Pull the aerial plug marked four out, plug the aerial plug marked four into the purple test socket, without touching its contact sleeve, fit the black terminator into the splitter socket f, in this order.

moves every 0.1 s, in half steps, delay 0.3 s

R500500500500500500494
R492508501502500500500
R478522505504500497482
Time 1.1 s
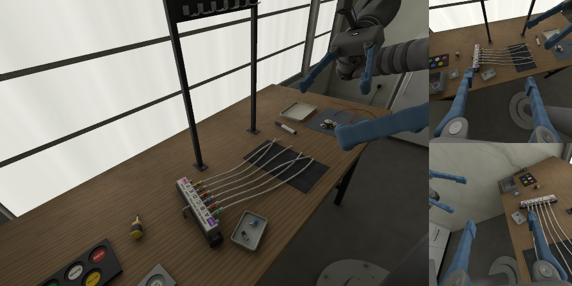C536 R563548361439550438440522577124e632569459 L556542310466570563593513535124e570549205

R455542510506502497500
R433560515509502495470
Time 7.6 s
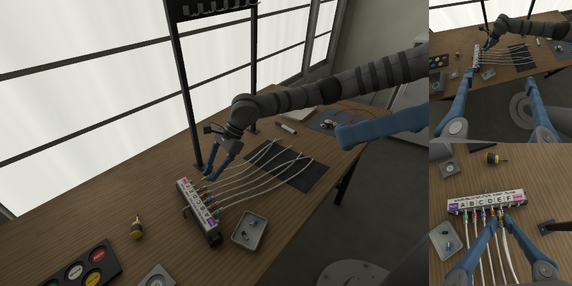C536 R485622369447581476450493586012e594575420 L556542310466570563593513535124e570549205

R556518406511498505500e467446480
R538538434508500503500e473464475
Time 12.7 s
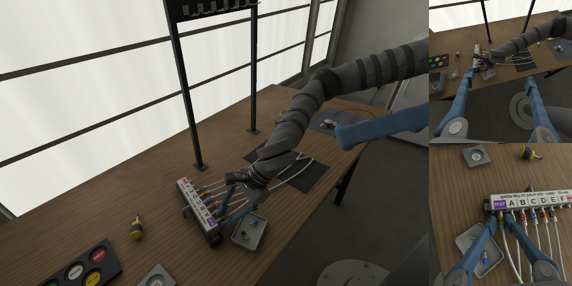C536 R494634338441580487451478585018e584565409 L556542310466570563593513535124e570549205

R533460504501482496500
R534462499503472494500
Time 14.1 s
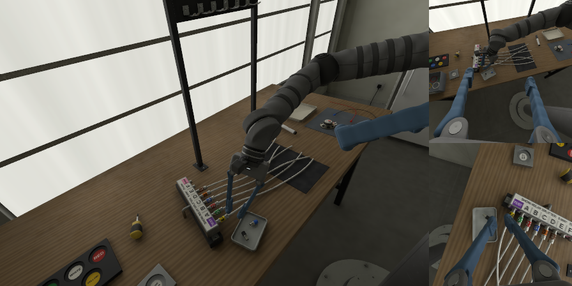C536 R503625337466587463411483542018e584555417 L556542310466570563593513535124e570549205

R507502495503456492500
R509500493503456492500
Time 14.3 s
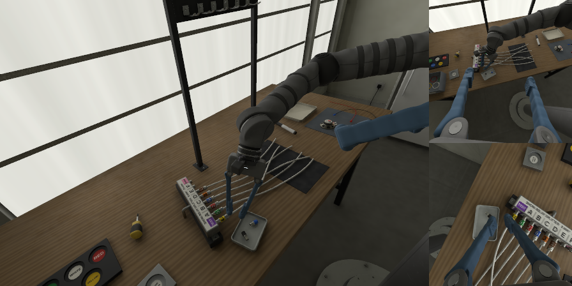C536 R504625336475588459405485526018e583554415 L556542310466570563593513536124e570549205

R509500495505456491500
R509500495505458491500
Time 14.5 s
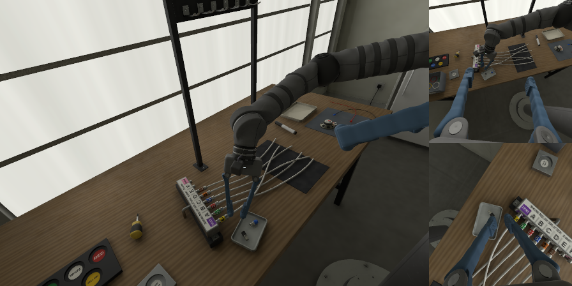C536 R504625336481589458402487516018e582554412 L556542310466570563593513536124e570549205

R507500495503460494500
R507500495503462494500
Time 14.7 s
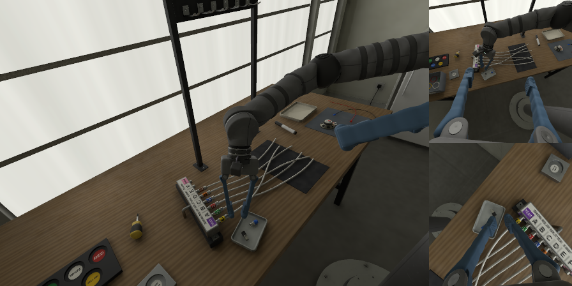C536 R505626335492589456400490499018e580553408 L555542310466570563593513536124e570549205

R506502497503470496500
R504500497503478496500
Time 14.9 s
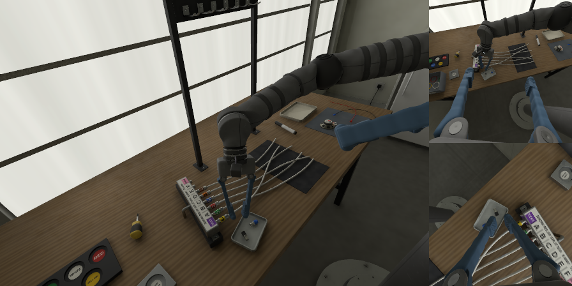C536 R506626335500590457401493485018e578552402 L556542310466570563593513536124e570549205

R502500500502488498500
hold
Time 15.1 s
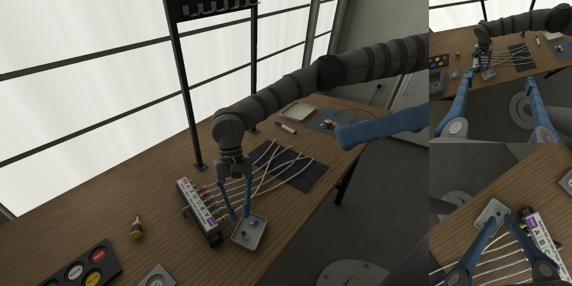C536 R507626334507590458404495474018e577551396 L556542310466570563593513536124e570549205

hold
hold
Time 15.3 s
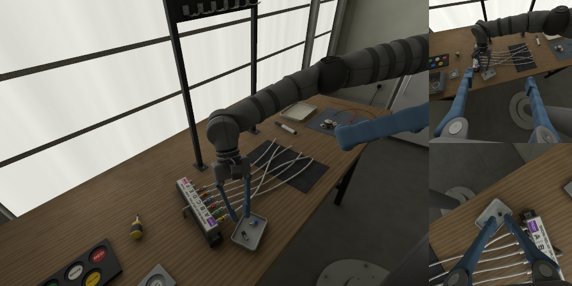C536 R507626334511590459405496468018e576551390 L555542310466570563593513536124e570549205

R503514494
R506528487
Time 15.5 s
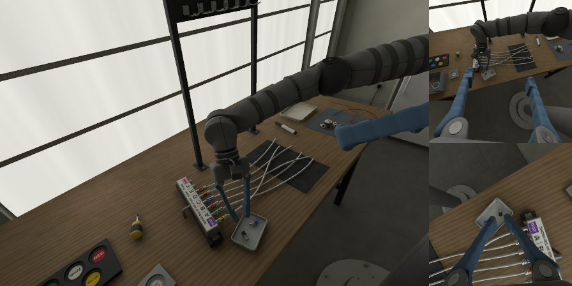C536 R507626334513591460407497464018e576550388 L555542310466570563593513535124e570549205

R508542483
R507548479
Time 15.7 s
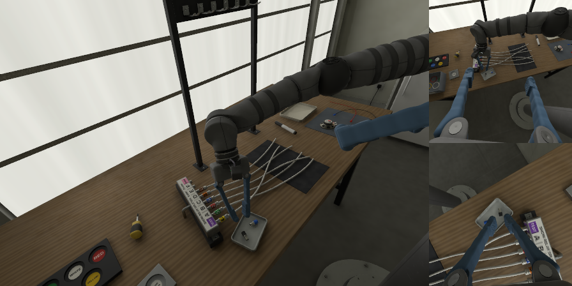C536 R507626334513591460407497464018e576550388 L556542310466570563593513535124e570549205

R507550479
R507546479
